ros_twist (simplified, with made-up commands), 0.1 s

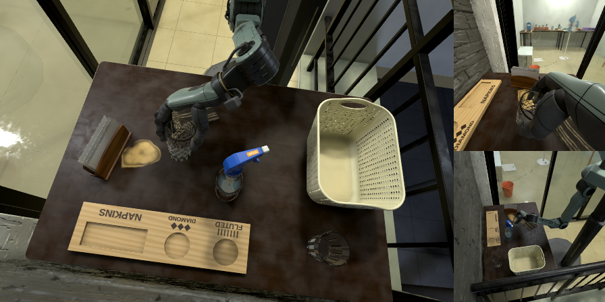R 470 339 826, 45 36 -82, 64 -77 0, 59, tips 19 18 148, 28 95 149, 5 98 150, -16 92 145. Base. Camera 519 597 1401, -22 -29 -93, -87 49 6

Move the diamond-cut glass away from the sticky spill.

twist: {linear: {x: -0.180, y: 0.083, z: -0.021}, angular: {x: -0.01, y: -0.02, z: 0.52}}
gripper: {position: 0.045}
thumb: {thumb_x: 0.000, thumb_y: 0.000, thumb_z: 0.000}
index: {index_x: 0.000, index_y: 0.000, index_z: 0.000}
middle: {middle_x: 0.000, middle_y: 0.000, middle_z: 0.000}
ring: {ring_x: 0.000, ring_y: 0.000, ring_z: 0.000}
cmd_vel: {linear: {x: 0.000, y: 0.000}, angular: {z: 0.00}}
